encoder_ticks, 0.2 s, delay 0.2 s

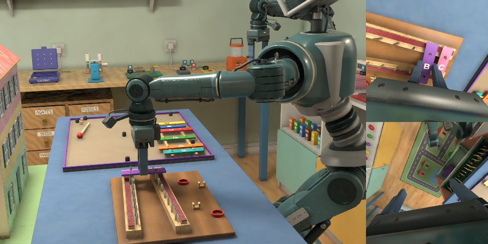R joints 137 59 -110 121 -59 97 -121, 340 -241 228, 0 0 -100, 0 100 0, 110. L joints 73 110 -78 93 -85 84 28, 254 632 64, 1 1 -100, 70 -72 0, 25. Torso joints 250. Base. Camera -480 1554 505, 53 -80 -26, -84 -55 -2
3612,2725,800,3421,1376,3155,672,110,2873,3295,1162,3107,1083,3009,2367,25,250,0,0,2048

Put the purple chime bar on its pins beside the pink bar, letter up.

3612,2725,800,3421,1376,3155,672,110,2867,3293,1145,3108,1084,2986,2367,0,250,0,0,2048
